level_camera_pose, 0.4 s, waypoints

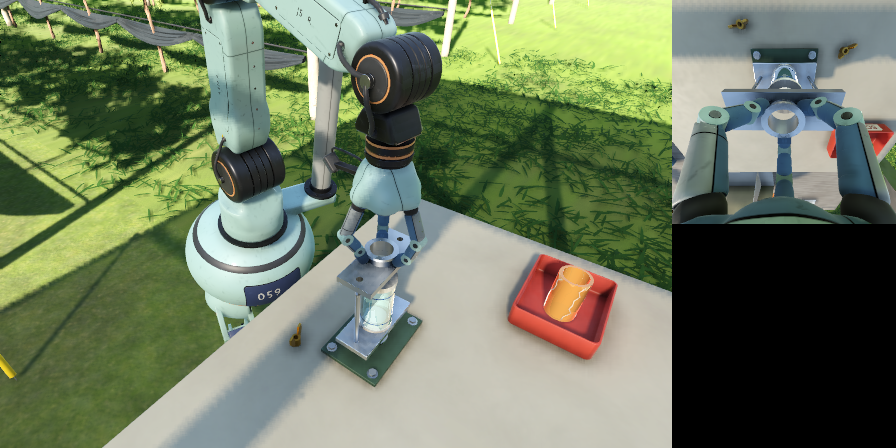R 64 378 437, 0 100 0, 93 0 38, 37, tips 0 -27 146, 21 13 145, -24 14 145. Camera 581, 0 60 80, 100 0 0
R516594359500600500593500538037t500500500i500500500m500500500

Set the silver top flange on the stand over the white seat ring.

R516599360500600500592500539022t500520492i478486488m523485487
